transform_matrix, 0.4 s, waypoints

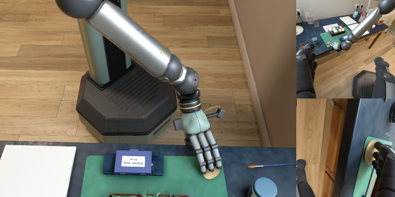R 625 -250 640, 60 -30 -74, 66 -34 67, 126, tips 0 -94 133, 23 69 147, 0 69 147, -23 69 146. L 469 69 1056, 11 -87 -49, -99 -15 5, 126, tips 0 76 145, 23 -74 147, 0 -74 147, -23 -74 147. Camera 781 -625 1418, -43 43 -79, 71 70 0
right matrix: 0.460 0.659 0.596 0.625 0.888 -0.345 -0.304 -0.250 0.005 0.669 -0.743 0.640; gripper: 0.126; thumb: 0.000 -0.094 0.133; index: 0.023 0.069 0.147; middle: 0.000 0.069 0.147; ring: -0.023 0.069 0.146
left matrix: 0.112 -0.988 0.110 0.469 -0.475 -0.151 -0.867 0.069 0.873 0.045 -0.486 1.056; gripper: 0.126; thumb: 0.000 0.076 0.145; index: 0.023 -0.074 0.147; middle: 0.000 -0.074 0.147; ring: -0.023 -0.074 0.147

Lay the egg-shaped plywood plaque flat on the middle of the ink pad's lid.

right matrix: 0.460 0.657 0.597 0.623 0.888 -0.345 -0.305 -0.247 0.006 0.670 -0.742 0.635; index: 0.023 0.065 0.148; middle: 0.000 0.065 0.148; ring: -0.023 0.064 0.148
left matrix: 0.112 -0.988 0.110 0.469 -0.475 -0.151 -0.867 0.068 0.873 0.044 -0.486 1.056
